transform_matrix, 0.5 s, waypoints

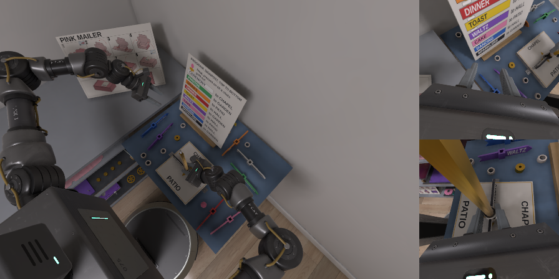R 431 92 73, -18 69 -70, 97 25 0, 26. L 548 402 174, 41 -49 -77, -76 -65 0, 50. Base. Camera 337 -132 961, 28 26 -92, 72 -70 2
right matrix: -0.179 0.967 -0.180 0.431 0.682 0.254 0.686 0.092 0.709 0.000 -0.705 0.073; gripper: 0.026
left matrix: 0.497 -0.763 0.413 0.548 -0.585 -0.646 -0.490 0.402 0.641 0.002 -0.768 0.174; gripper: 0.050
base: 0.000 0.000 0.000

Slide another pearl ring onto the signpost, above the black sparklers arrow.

right matrix: -0.179 0.967 -0.179 0.431 0.682 0.254 0.686 0.092 0.709 0.001 -0.706 0.064; gripper: 0.044
left matrix: 0.497 -0.764 0.413 0.548 -0.585 -0.646 -0.490 0.402 0.641 0.002 -0.768 0.174
